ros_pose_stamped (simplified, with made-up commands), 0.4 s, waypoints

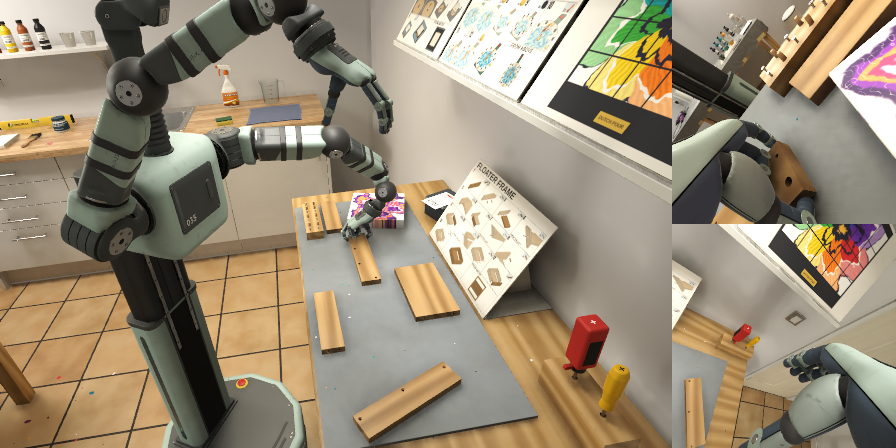R 554 -67 607, 0 0 -100, 100 0 0, 81, tips 13 -10 103, 18 89 104, 3 90 105, -11 90 102. L 354 448 17, 0 0 -100, 87 50 0, 36, tips 13 -7 96, 13 -72 96, 5 -38 52, -9 -36 47. Base. Camera 771 -665 816, -34 78 -53, 93 37 -7
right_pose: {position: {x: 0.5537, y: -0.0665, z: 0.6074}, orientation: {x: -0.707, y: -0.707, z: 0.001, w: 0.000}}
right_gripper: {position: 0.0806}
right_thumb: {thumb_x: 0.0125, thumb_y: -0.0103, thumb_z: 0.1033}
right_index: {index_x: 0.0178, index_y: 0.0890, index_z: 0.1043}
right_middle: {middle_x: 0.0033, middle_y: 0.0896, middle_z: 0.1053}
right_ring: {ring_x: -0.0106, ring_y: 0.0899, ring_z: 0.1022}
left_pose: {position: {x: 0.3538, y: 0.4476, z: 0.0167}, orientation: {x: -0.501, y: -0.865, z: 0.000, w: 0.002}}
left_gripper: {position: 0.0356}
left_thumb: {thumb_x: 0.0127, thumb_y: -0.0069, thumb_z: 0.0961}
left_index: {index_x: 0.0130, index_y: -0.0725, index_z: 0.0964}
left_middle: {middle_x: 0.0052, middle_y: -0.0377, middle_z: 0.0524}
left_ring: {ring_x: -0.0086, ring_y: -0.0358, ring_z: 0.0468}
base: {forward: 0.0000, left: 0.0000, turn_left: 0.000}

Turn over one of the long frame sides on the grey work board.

right_pose: {position: {x: 0.5541, y: -0.0668, z: 0.6067}, orientation: {x: -0.707, y: -0.707, z: 0.001, w: 0.000}}
left_pose: {position: {x: 0.3540, y: 0.4476, z: 0.0172}, orientation: {x: -0.502, y: -0.865, z: 0.000, w: 0.002}}
left_gripper: {position: 0.0329}
left_thumb: {thumb_x: 0.0127, thumb_y: -0.0069, thumb_z: 0.0971}
left_index: {index_x: 0.0130, index_y: -0.0725, index_z: 0.0974}
left_middle: {middle_x: 0.0052, middle_y: -0.0378, middle_z: 0.0524}
left_ring: {ring_x: -0.0086, ring_y: -0.0359, ring_z: 0.0468}
